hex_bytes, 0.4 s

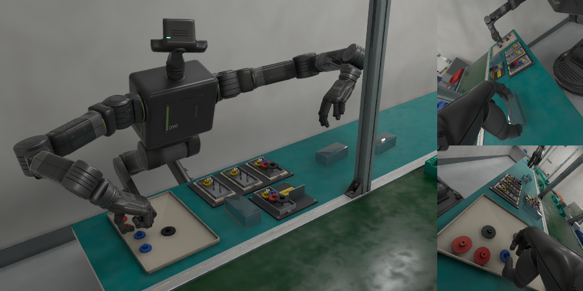R -251 639 859, 0 100 1, 90 0 43, 7, tips 17 32 106, 18 63 108, 6 44 74, -10 40 66, -21 39 59. L 349 539 1285, 0 100 0, 74 0 67, 59, tips 15 -10 125, 24 -84 125, 6 -84 125, -10 -40 66, -21 -39 60. Base. Camera 661, -3 43 90, 100 7 0

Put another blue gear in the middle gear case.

7EE7F18C48147EE801ED8800800800800800800800800800800800800800800800800800800800800800609800800800800800800800800800800800800800800800800800800
